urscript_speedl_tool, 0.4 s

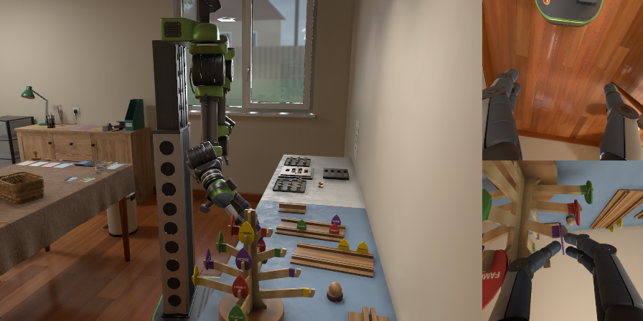R 25 404 908, 67 73 -13, 20 0 98, 5, tips 0 -11 145, 12 11 146, -12 11 146. L -154 517 2047, 0 100 0, -100 0 5, 126, tips 0 75 145, 12 -74 147, -12 -74 147. Base. Camera 1404, 0 24 97, 100 0 0

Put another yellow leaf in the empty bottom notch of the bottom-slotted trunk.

speedl(in_tool([-0.009, 0.028, -0.048, 0.00, 0.00, 0.00]), a=5) # right
rq_move(229) # right
set_thumb([0.000, -0.011, 0.003]) # right
set_index([0.000, 0.006, 0.000]) # right
set_middle([0.000, 0.006, 0.002]) # right
speedl(in_tool([0.000, 0.000, 0.000, 0.00, 0.00, 0.00]), a=5) # left
rq_move(0) # left
set_thumb([0.000, 0.000, 0.000]) # left
set_index([0.000, 0.000, 0.000]) # left
set_middle([0.000, 0.000, 0.000]) # left
set_base([0.000, 0.000, 0.000])
